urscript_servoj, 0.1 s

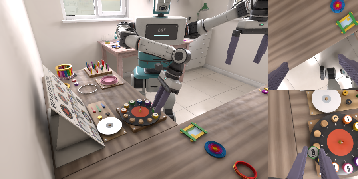R joints 91 -2 -98 48 -99 97 129, 585 -87 110, 6 -34 -94, -99 -17 0, 28. L joints 126 40 -114 72 -64 100 -146, 522 298 316, 0 0 -100, 9 -100 0, 128. Torso joints 309. Base. Camera 1166 -212 537, -87 4 -49, 4 100 1
servoj([1.5943, -0.0302, -1.7173, 0.8354, -1.7285, 1.7015, 2.2516]) # right
rq_move(198) # right
servoj([2.2075, 0.6910, -1.9810, 1.2592, -1.1226, 1.7418, -2.5485]) # left
rq_move(0) # left
set_torso([0.309])
set_base([0.000, 0.000, 0.0000])

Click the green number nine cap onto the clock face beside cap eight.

servoj([1.5936, -0.0398, -1.7186, 0.8264, -1.7289, 1.7042, 2.2516]) # right
rq_move(219) # right
servoj([2.2090, 0.6997, -1.9809, 1.2642, -1.1243, 1.7400, -2.5509]) # left
set_base([0.000, 0.000, -0.0280])
